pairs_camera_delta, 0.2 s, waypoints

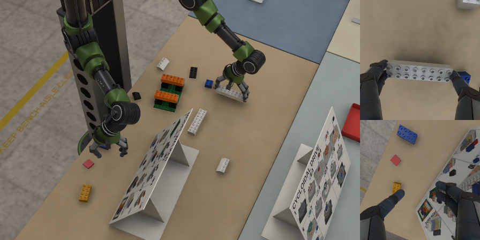R -250 118 1594, -2 58 82, 98 -15 14, 63, tips 0 -40 145, 12 40 146, -12 40 146. L 219 -122 1924, -1 57 82, -91 -35 23, 122, tips 0 69 146, 12 -70 146, -12 -70 146. Base. Camera 1536, 2 -58 -82

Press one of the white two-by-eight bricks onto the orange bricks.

R: position x=-1 y=+0 z=+0 grip=+1 thumb thumb_x=+0 thumb_y=+0 thumb_z=+0 middle middle_x=+0 middle_y=+0 middle_z=+0 | L: position x=-92 y=-24 z=-41 rotation rx=+3.4 ry=-17.6 rz=-34.2 grip=-14 thumb thumb_x=+0 thumb_y=-40 thumb_z=+3 index index_x=+0 index_y=+34 index_z=+4 middle middle_x=+0 middle_y=+33 middle_z=+4 | base forward=+0 left=+0 turn_left=-0.1
